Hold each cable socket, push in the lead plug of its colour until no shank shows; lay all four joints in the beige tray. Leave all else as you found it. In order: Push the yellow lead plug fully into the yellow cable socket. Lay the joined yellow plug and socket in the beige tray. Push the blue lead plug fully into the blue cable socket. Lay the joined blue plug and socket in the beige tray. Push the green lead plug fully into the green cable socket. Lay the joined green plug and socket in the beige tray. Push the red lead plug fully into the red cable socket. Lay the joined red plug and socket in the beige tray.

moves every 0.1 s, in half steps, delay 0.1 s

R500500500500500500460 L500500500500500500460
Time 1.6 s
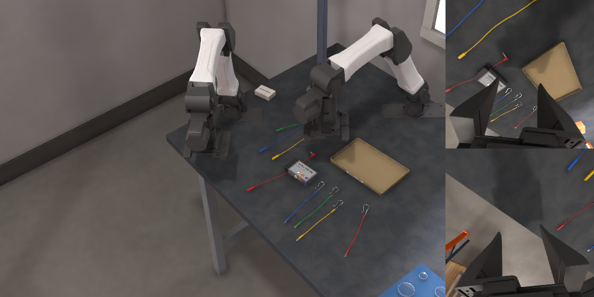C545 R461811560501600500600499493075 L546811570499600501600501493075

R506500500498486499460 L488502474495508509460
R519500500494464500460 L467506437490520522460
R534502501492440499478 L448508395479532535478
R551506505490420499500 L432508351469542546500
R562506509488406498500 L421510317458548553500
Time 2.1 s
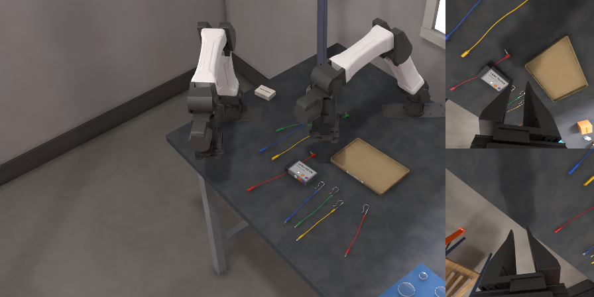C545 R464812561502600500600498508026 L543811563492600497599508486026

R567504509488398498500 L420510300450554552500
R568506511488396498500 L419506293442560550500
R570508512490394499500 L417502290435562547500
R571510515490392499500 L415498290428562542500
R571510515492392499500 L418496288423562538500
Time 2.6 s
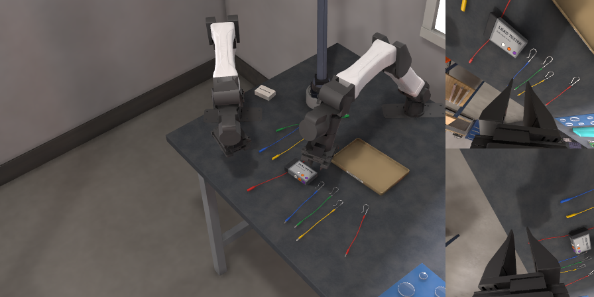C545 R476814563503600498582499558026 L533813533465591477588523458026

R569508514491394497500 L421496292418560533500
R569508514491394497500 L425496293416556528500
R569508514491394497500 L432506308420550523500
R571508517491394497500 L442518329428540519500
R572508517492392497500 L461544371449530512500
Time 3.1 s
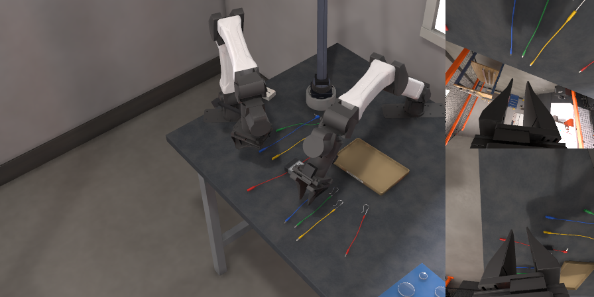C545 R488815567504600497539501592026 L523814504445572457570513430026

R574510518492392497500 L481576421473520503500
R575510516491392497500 L493582459490512499500
R577510517491394497500 L498566480
R577512517489394496500
R579512515489396496500
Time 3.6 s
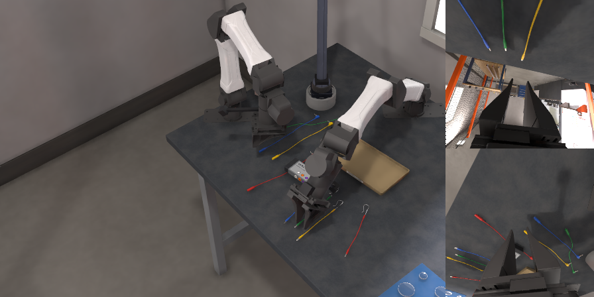C545 R500817570506600497485503599026 L521821495441566454565506424026

R578518515489404494500 L499532496
R574526513489412494500
R559538514493430495500
R540552518500450500500
R523550519504468501500
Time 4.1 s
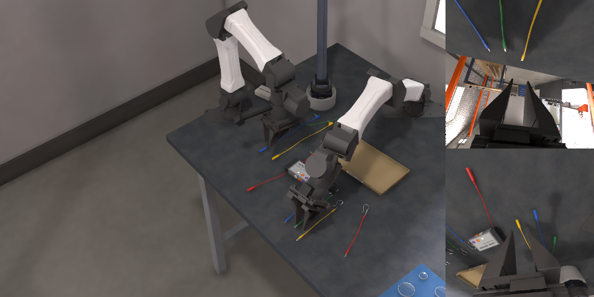C545 R510821574507600498444506582026 L521821495440566454565505424026

hold
R508528507
hold
R505516504502494501494 L503532499503502499492
R508520501501496498500 L501528496500500500500
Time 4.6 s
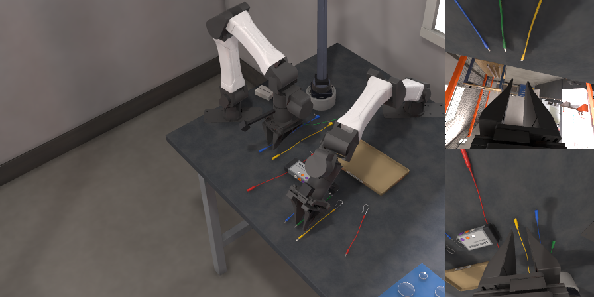C545 R512824575507600498439506579020 L521821495440566454565505424024

R516530497499496497500 L496520492499496504500
R519540494498498495500 L496528492496494505500
R524552493 L494542492497492503500
R524558493 L495558496
R521560495499500496500 L496568501500492500500
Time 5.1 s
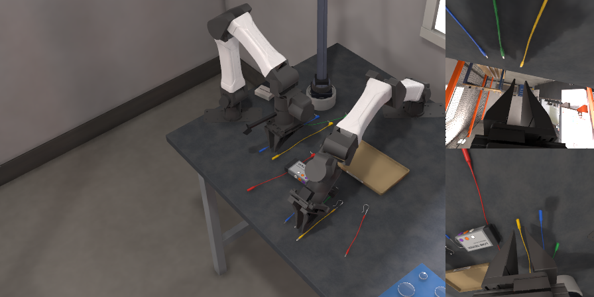C545 R513829574508600497438507578020 L521827495441566453566506425018

R518560496 L496568501
R513556500 L497564503500496500500
R507550505503502499500 L496560505500496500500
R501542509504502501500 L497556508503498499500
R499534510 L497552509
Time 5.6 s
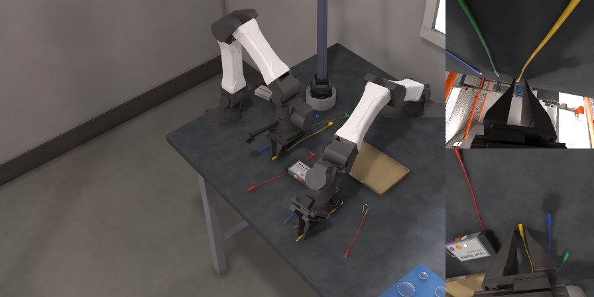C545 R515836573509600497438508578020 L521833495442566452567506426018

hold
hold
L500552513506498496500
R497522509506500502500 L507554517509500493500
R494518511505500504480 L513558524512500489482
R492516510 L515558524
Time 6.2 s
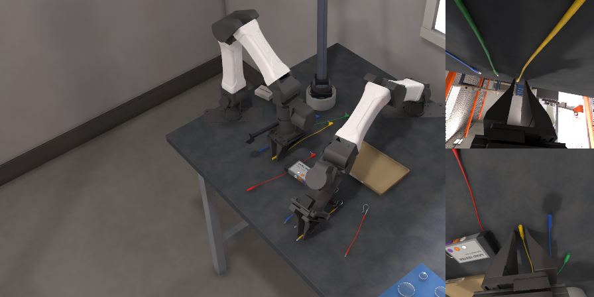C545 R515836573508600497438508578020 L521833495442565451567506426014

hold
L514558526514500490500
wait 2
R488472515505506504500 L513552524512500491500
R480430520509514505500 L510548520
R475388517508532503500 L510546520
R478356503505554498500
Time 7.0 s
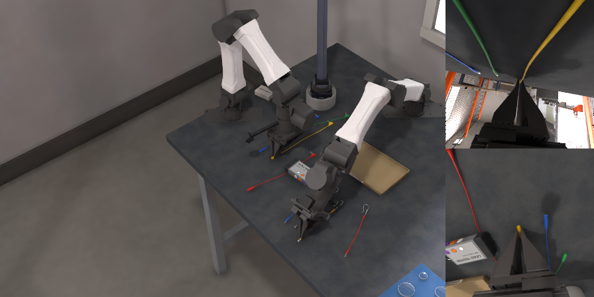C545 R512834575505600500440503580006 L521833495442565451567505426004

R486368480499576491500
R485406471501596490500
R476448472507606492500
R475476476512610491500
R477486475512610491500
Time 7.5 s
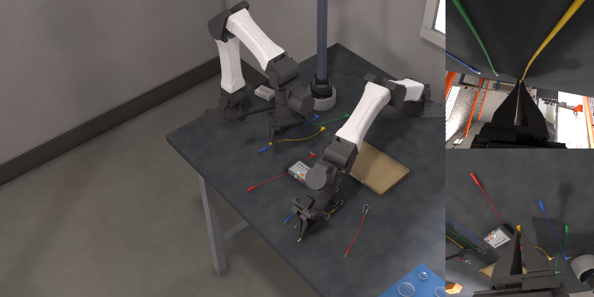C545 R511816569510599493478509597006 L521833495442565451567505426003

R480488472510610489500
R483484471508610488500
R484482469507610486500
R484482467507610486500 L513548524
R484482467507610486500 L515538524512500489500
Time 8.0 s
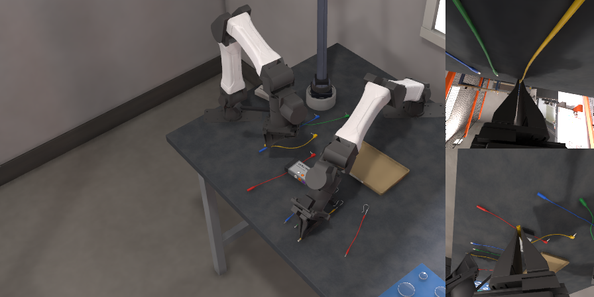C545 R506814563512599490533506594006 L521833495442565451567505426004

R484482467508610484500 L512478519505500491500
R485482465508608484500 L509410512496502494500
R485482465509608482500 L506352502479506493500
R485482465509608482500 L503304491457512491500
R486482463507608481500 L500282483425520490500
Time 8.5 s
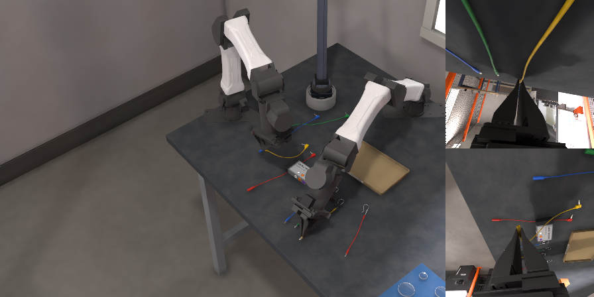C545 R502811557513598485577500563006 L522829496444567452567503426003

R486482461507608479500 L502286482398526487500
R488480455504608478500 L516326497387530479500
R488480449502608475500 L529386514387528471500
R488478445501608473500 L538432524393522462500
R489476441499608472500 L542450530398518459500
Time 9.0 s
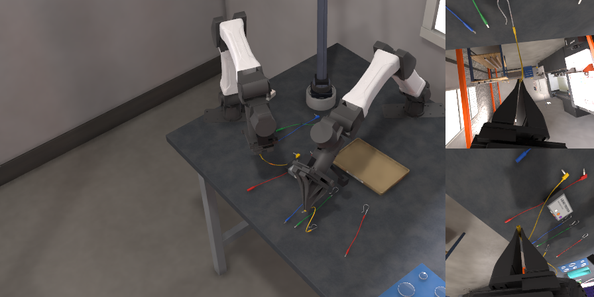C545 R498809551512597479599491514006 L525805498440546434554462425003

R488476438497608471500 L536440536398514459500
R488472438496608469500 L521414543394514463500
R485462440494608468500 L494390559392516468500
R483454441491608465500 L466384577392520470500
R481448440489608464500 L442410598397522468500
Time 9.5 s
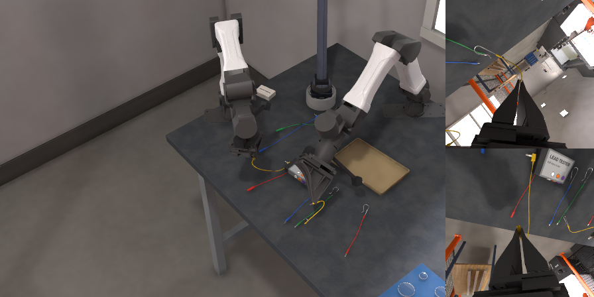C545 R493806544511596473590479461006 L529806508441529424532422446003

R481448440489606464500 L424440613403522463500
R479454446492606463500 L414460622409520463500
R479460450492606463500 L407468624413518465500
R479462452493604461500 L399478606425514471500
R478466454492602463500 L395492586440510477500
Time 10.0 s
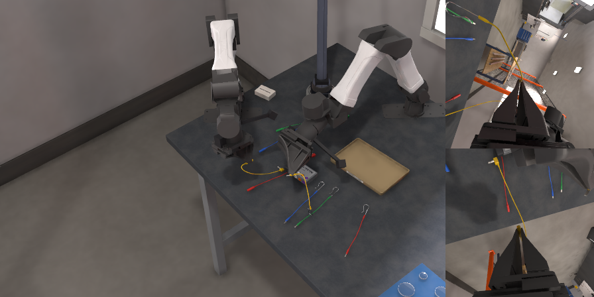C545 R489802538509594467554467422006 L513800529432506427511402483003

R481474457493594466500 L405504558462506482500
R490484462494582470500 L418506528479504488500
R509496474495560479500 L440496508
R527502484496536488500
R529504491
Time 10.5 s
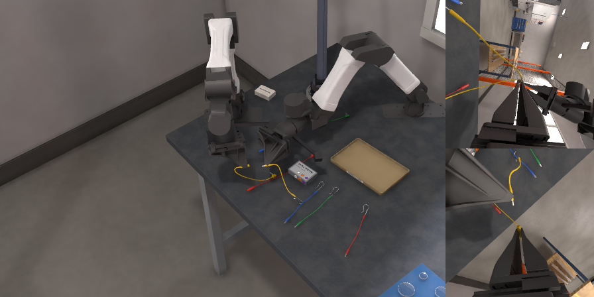C545 R488801533508592463514462409006 L500801537429500430503400497003

R525500496
hold
L494516498
hold
L494512498
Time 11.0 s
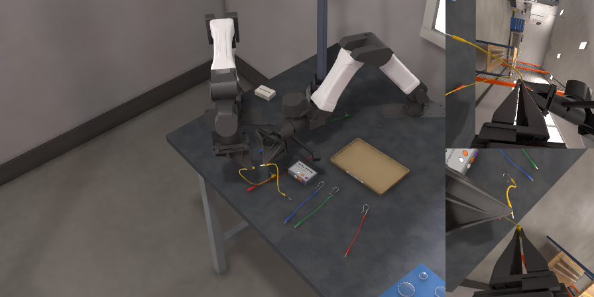C545 R491801532508592462511462408006 L499801536429500430503400497003

hold
L498512499501500496500
L525518502518508498500
R500494500 L558526510539516499500
R500490494491500501500 L605542520567520496500
R502486484484498503500 L651548528591518494500
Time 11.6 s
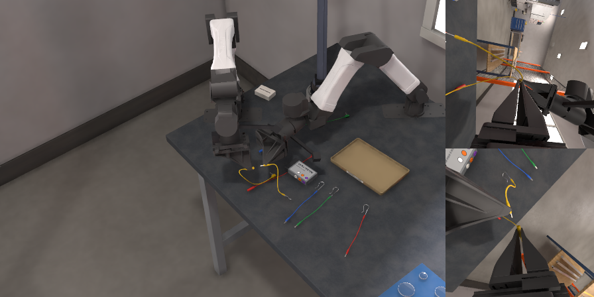C545 R491801532508592462511462408006 L501804537427504432501400492003

R511476468466492507500 L677532527609508498500
R524464456445486510500 L684522531618500502500
R559448449423482509500 L674514536619494504500
R596430445403480504500 L664510539621488507500
R631412449389480497500 L656516545618482508500
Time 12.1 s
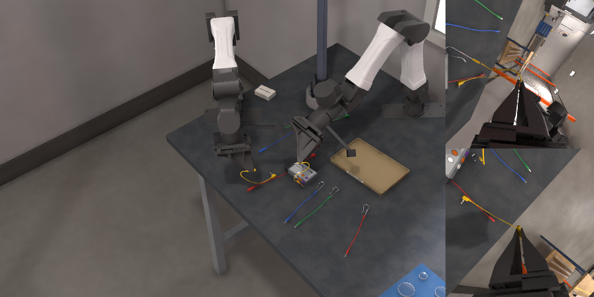C545 R494800529507586449516449416006 L529799536425530441505414449003

R656398456378478486500 L650516545617476510500
R667386466374480472500 L637502540610470513500
R667380477372484459500 L622486528601464519500
R664394486380486449500 L599486514588462521500
R660414497393488443500 L575494499576462519500
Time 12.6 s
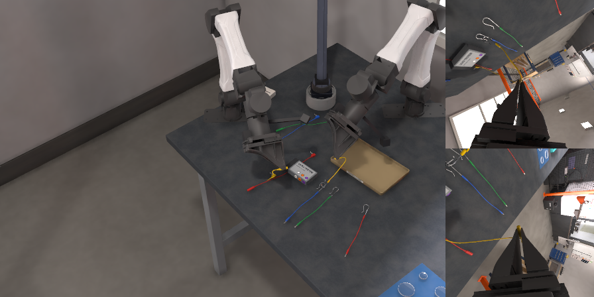C545 R520795528523549416524414456006 L553798536430553452521451415003

R652442503411490445500 L541500487556470516500
R642480506436490452500 L512504479538480511500
R621502505459492466500 L496510482
R598504499476494477500 L491512488
R566492494484498484500
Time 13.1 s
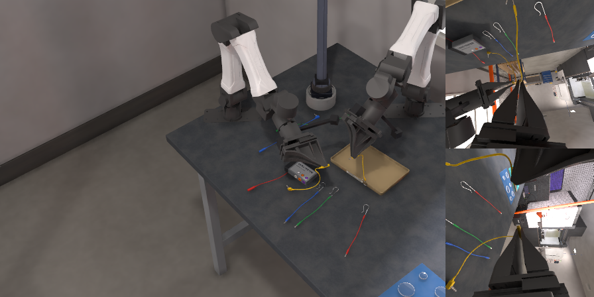C545 R547796530539513409508401490006 L559797532433559455537474411003

hold
L498494495504498501500
hold
L499498496
hold
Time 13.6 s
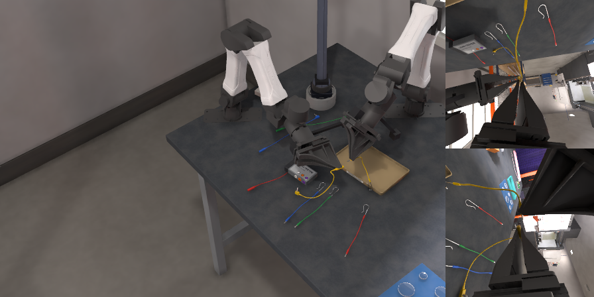C545 R552797530540508409505400494006 L559798532433560456538476410003

hold
hold
hold
hold
hold
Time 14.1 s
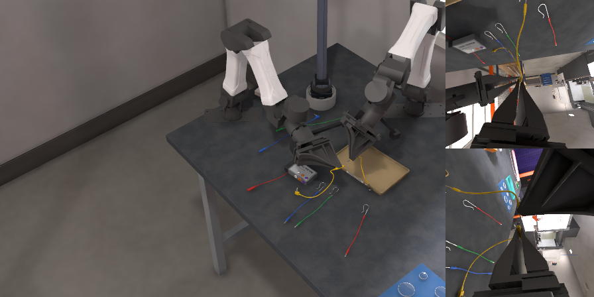C545 R552797530540508409505400494006 L559797532433560456538476410003

hold
hold
R515484501498500493500 L508504496505496498500
R525484509500498489500 L514508496505492493500
R529484514 L518512498507492492500
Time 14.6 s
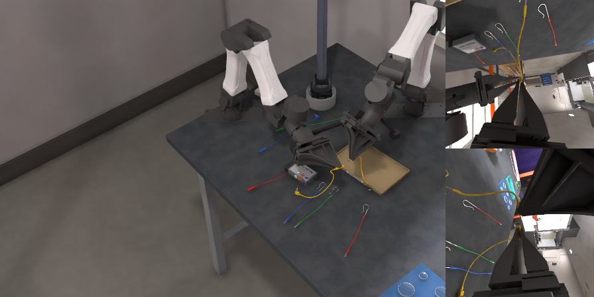C545 R553797530540508409505400494006 L559797532433560456538476410003

R533484516500498487500 L518514498
hold
L511508498
R508486496 L510506497504494495500
hold
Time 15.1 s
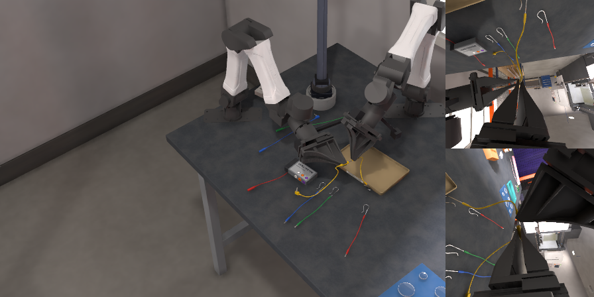C545 R556796533542508410502400493006 L560799533435562456538477411003

hold
hold
hold
hold
hold
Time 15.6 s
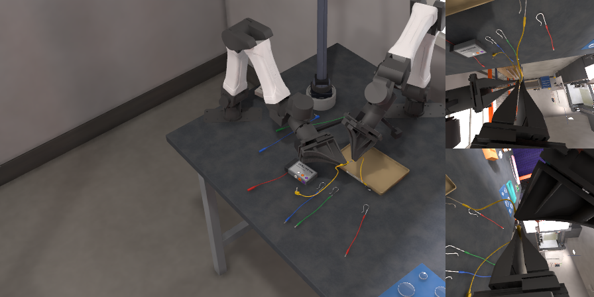C545 R556796533542507409502400492006 L560799533436563456539477411003

R514488503498494493500 L499502502506498502500
R521486507499490491500 L496500505509498505500
R520486509499488491500 L494500506
L494500506509498505500
R517488506
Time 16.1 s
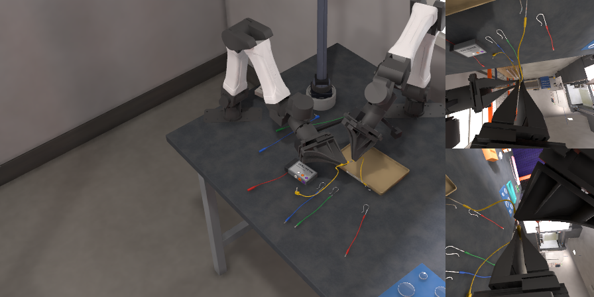C545 R557796533543507410501400492006 L560799533436563456540478411003

hold
hold
R508490501499496496500 L494496504503502503500
R504492499499498497500 L492494506501504504500
R503494499
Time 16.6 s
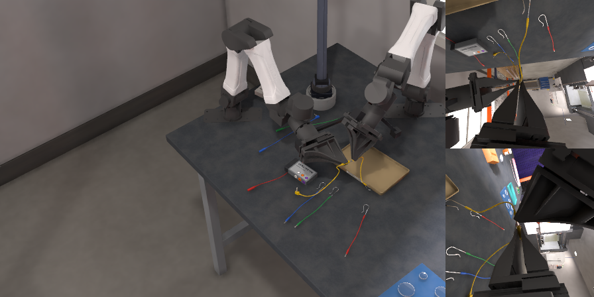C545 R557796533544508411501400492006 L560799533436563456540479411003

hold
hold
L495496502502500505500
R502496501500498500500 L497496501504494506500
hold
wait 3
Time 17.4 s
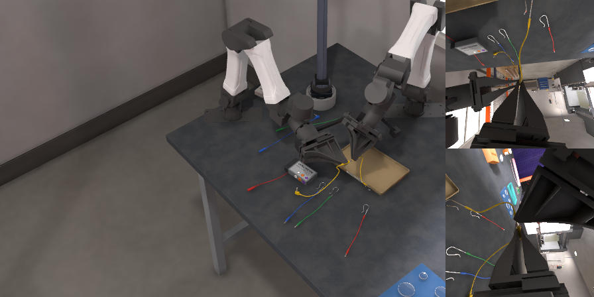C545 R557796533544508410501400492006 L560799534436563456542481411003

R523492519498486499500 L482482496494502506500
R543488534496476499500 L469468491486508510500
R559484550496468499500 L455456488482510515500
R569482563494460498500 L443444486476514519500
R584478581494450498500 L429430483472518526500
R596476595492442497500 L417418483468520529500
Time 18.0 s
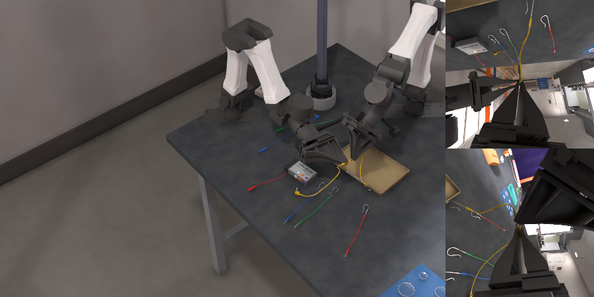C545 R558796534546507411501400492006 L559799534435563457541481411003

R600474601493440495500 L410412483465522532500
R602474606493438495500 L409408482465524534500
R600474606493438495500 L409408482
hold
hold
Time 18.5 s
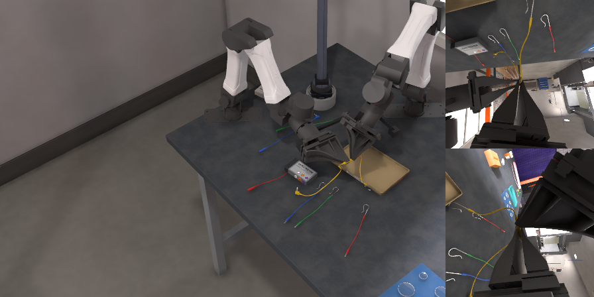C545 R560796535548507412502400493006 L558799534435562456541480411003

hold
R567482568497458497500 L440436485476516525500
R538488537499476497500 L465462490486508514500
R509492510498492499500 L491484497494502504500
R487496489500506500500 L509502503501496496500
R484498486500508500500 L513506505502496494500
R487496489
R498494495498502499500 L504498501501498498500
R509492505498496499500 L496492501497500501500
R512492508498494499500
L494490500497500503500
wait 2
R514492509499494496500 L486482493487504502500
R516490514503496492500 L479474488479510499500
R516488514503498491500 L476472485472512496500
R515488512504500489500 L474470484469514493500
R512488513504500489500 L474470484469514493500
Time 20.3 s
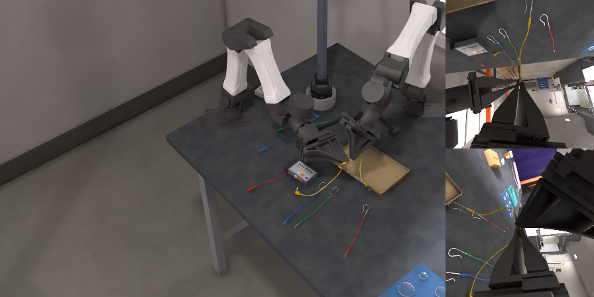C545 R559796534545507411501400492006 L559799534437563455540477411003

R518486515 L472468484470514496500
R534484529501486490500 L459456483471516505500
R553482548501474490500 L445440483469518515500
R573478568500460489500 L426422480465522526500
R592474588500448489500 L409404481462526535500
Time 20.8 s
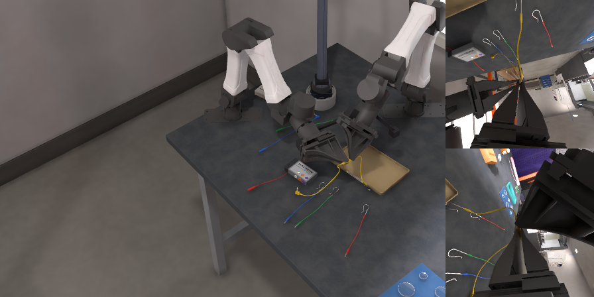C545 R558795534543507410498400491006 L558798534439563453535468412003

R595474591500444489500 L407402480463526538500
L407402480463526538500
hold
R591476590
hold
hold
R547486546499472496500 L453448490480512520500
R509494510499492497500 L491488497494502504500
R501496503500498500500 L500496500497500501500
R505494504498496499500 L496494499497500503500
R521488518497486497500 L482482498493504508500
R542482536498476495500 L462466495488510515500
R566474559496460492500 L439446493482516526500
R590466583493446491500 L418426492477524534500
R607458606491434488500 L398408494471530541500
R624452624492424487500 L383392495466536547500
R628450635490418486500 L375384494465538551500
R633448640490414486500 L370378494462540552500
R632448642 L370378494
L370378494462540552500
hold
L372378495
hold
hold
R500500500500500500500 L500500500500500500500
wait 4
R529488521497486497500 L475480498495506509500
R538484530496480494500 L466470494491510514500
R519488513497490497500 L484484498495504507500
R495496496498504499500 L504498501501498498500
R491498490500506500500 L510502501501496496500
hold
R501494498498502499500 L502496501500500500500
R511492506499496497500 L494492500499502504500
R514492507 L491490501
hold
R513492507
L492490499497502503500
hold
hold
R509492503
L494492498
hold
R513490507 L492488499
R529486519497486497500 L478478496493506508500
R551478537496474494500 L458462494486510514500
R580468569495454490500 L431440492479520524500
R609458600492436487500 L401414491470530536500
R632448630491420484500 L377392493463536544500
R650442653491406482500 L358372494456544552500
R656438666490400480500 L348362497455546556500
R659436673490396480500 L344356498452548557500
R657436674 L344354498451548559500
hold
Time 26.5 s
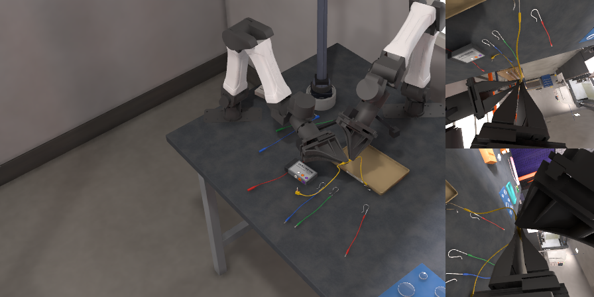C545 R559795535544507411497400491006 L557798534438563453533466412003

L346356498
hold
hold
R500500500500500500500 L500500500500500500500
hold
hold
hold
hold
R531486521497486497500 L475480498495506509500
R542480530496478494500 L465470496491510514500
R522486514497490497500 L484482498495504507500
R499494496498502499500 L504498501501498498500
R493496491498506499500 L510502501501498496500
R494494492 L508502501
R503492499498500499500 L500496500500500500500
R513490507497496497500 L492492499497502503500
R514490507497494497500 L489490500
hold
R514490507
hold
hold
R511490506
R511490504 L492492497
hold
R513490507 L491490497
R529484519497486497500 L476478496492506510500
R551478537496474494500 L456460493488512517500
R583466572493454491500 L424432492479522531500
R615454607490432486500 L393402492470532542500
R638446638488416485500 L367376493464542553500
R656438666487400483500 L347354495457550561500
R664434679485394482500 L339342498453554566500
R667432689486390480500 L333336498453556568500
R667432689 L332334500
R665432688486390480500 L334336501453556568500
hold
hold
R500500500500500500500 L500500500500500500500
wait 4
R531486521497486497500 L475480498494506511500
R542482530496478494500 L463470496491510514500
R522488514497490497500 L481482500495504507500
R499494497498502499500 L501498503500500500500
R492496493498506499500 L508502503501498496500
hold
R503494499498500499500 L499496502500500500500
R511490506497496497500 L491492501499502504500
R514490509497494497500 L489490500
hold
hold
R511490506 L492490499497502503500
hold
R509490505497496497500
R513490507 L490490499
R529486521495486496500 L476478496492506510500
R552478540496472494500 L456462493488510517500
R587466578493450491500 L420432493477522530500
R624452618490426486500 L384398493468532544500
R648442652489408483500 L357372496460542554500
R665434682485392482500 L337348499452550564500
R673432695486384480500 L326336500451554567500
R676430704486380480500 L321328502447556570500
R675430706486380480500 L321328502
hold
hold
R500500500500500500500 L500500500500500500500
hold
hold
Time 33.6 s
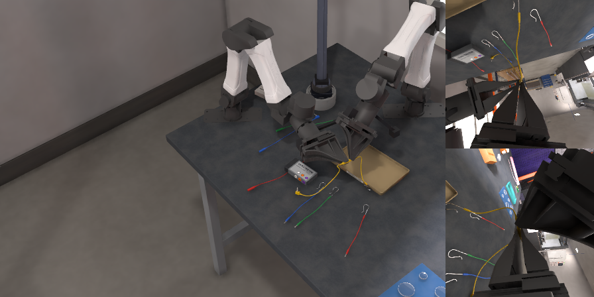C545 R559795535544507411497400491006 L557798534438563452533466412003

hold
hold
R536484525497482497500 L472476496492508512500
R552476538496474494500 L455464495490512518500
R537482526495482496500 L469474498492508512500
R518488510497492497500 L485488499496504505500
R513490507497496497500 L490490499497502503500
R511490506 L492492499
hold
hold
R513490507497494497520
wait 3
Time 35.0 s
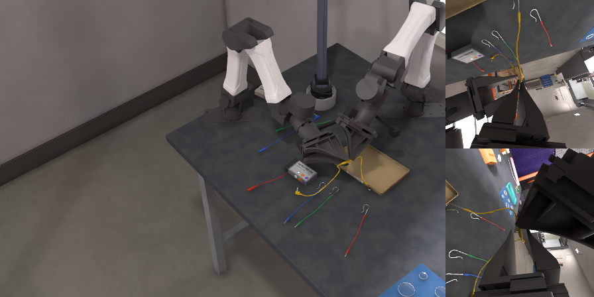C545 R558795534543507410498400491026 L558799533440564452534466412003

R493502513499496510500 L500486513501512498500
R466522530499496532500 L515476535507528487500
R445534536498496559500 L524480553515548476500
R433534534496494583500 L529496561523566466500
R434532519492492601500 L527510562527580465500
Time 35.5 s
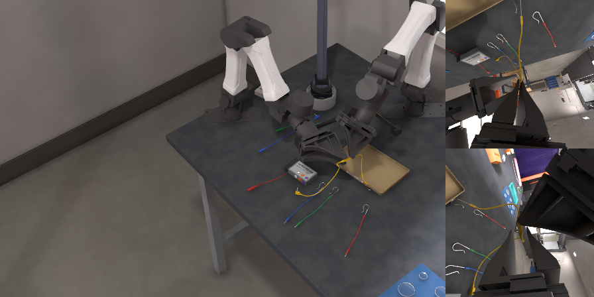C545 R555796537543511410510401492026 L559797537439568461522467408003

R438534501490490611500 L527534561533590467500
R442548490494488619500 L527558562541594474500
R450544485496484619500 L527566569547598483500
R452538481496480619500 L522554569547596500500
R450542478498476618500 L516540563545592518500
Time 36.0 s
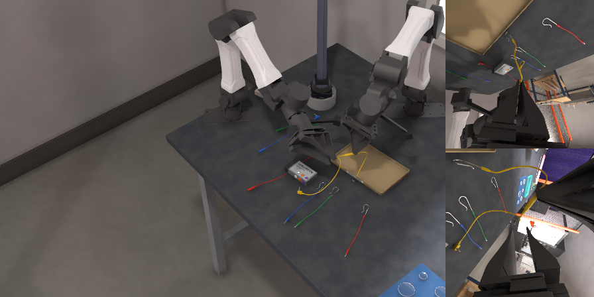C545 R548800536537528411558419499026 L563803542441581499477482404003

R448546479500472619500 L511534553540584536500
R446546479501470617500 L508538537536570549500
R446548479503466616500 L513556528529550551500
R446552479505464616500 L523578525521530543500
R443548480508460615500 L529582527512514532500
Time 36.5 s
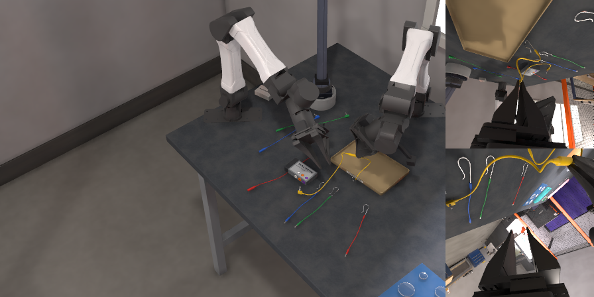C545 R543802532530544415591460512026 L567812546435568535448494415003

R444540478507458613500 L531576539510502519500
R446534479508454609500 L523560536507498509500
R447530477509452607500 L512534519
R448532479511448606500
R448532479512446604500 L498496493493498508500
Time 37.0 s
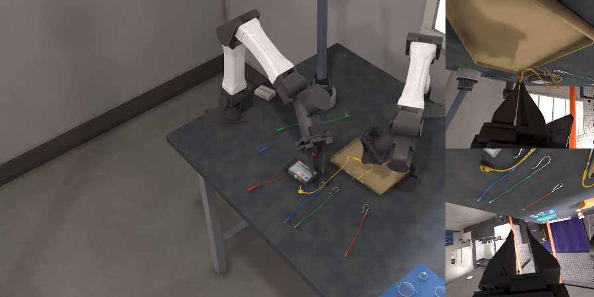C545 R538806527522558422594508532026 L572823553433562541447499415003

R449530478514442603500
R450530478515440601500
R451528476516436599500 L498488495
R453526477518434598500
R453526477519432596500
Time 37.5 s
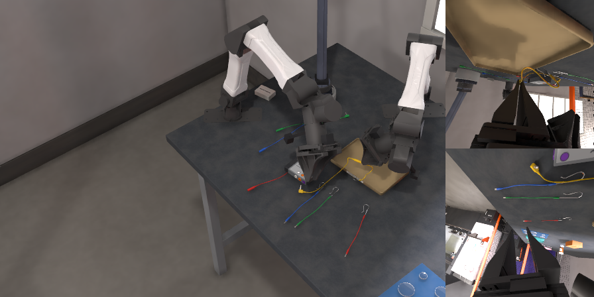C545 R533809523513571430568545558026 L572824552433562540447498415003

R455524478522430595500
R456524476523428591500
R456524476525426590500
R457524476527424586500
R457526476529424585500
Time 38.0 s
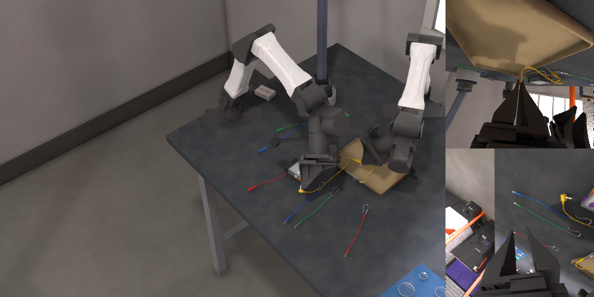C545 R528813520503581441520558579026 L572824552433562540447498415003

R457526476532422583500
R459526477533420580500
R459526479536418577500
R459526479539418575500
R461526480542418572500
